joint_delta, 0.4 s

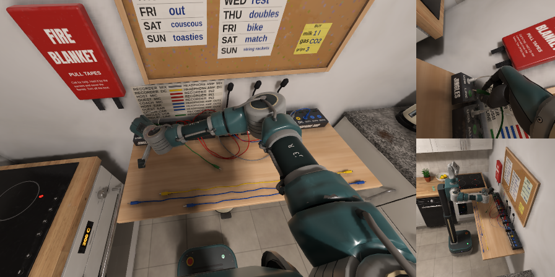R joints 81 8 -109 90 5 -47 63, 598 208 1034, 62 4 -78, 42 82 38, 1, tips 15 34 125, 16 57 126, 6 44 67, -10 42 59, -22 40 54. Torso joints 822. Base. Head -7 52. Camera 130 -11 1537, 61 -7 -79, -12 -99 0

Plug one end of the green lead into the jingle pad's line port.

R554447430436541569382499t500506498i501494498m500500500r500500500l500500500
